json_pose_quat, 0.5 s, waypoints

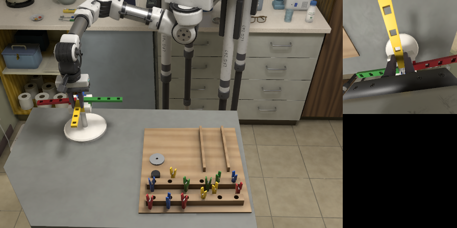R 720 -220 169, 0 0 -100, 50 -86 -1, 20. Base. Camera 1532 569 1030, -69 -34 -64, -44 90 0
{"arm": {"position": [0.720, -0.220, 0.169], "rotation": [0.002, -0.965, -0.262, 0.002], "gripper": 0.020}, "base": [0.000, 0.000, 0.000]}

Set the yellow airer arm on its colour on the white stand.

{"arm": {"position": [0.720, -0.220, 0.159], "rotation": [0.003, -0.965, -0.262, 0.002], "gripper": 0.037}, "base": [0.001, 0.000, 0.000]}
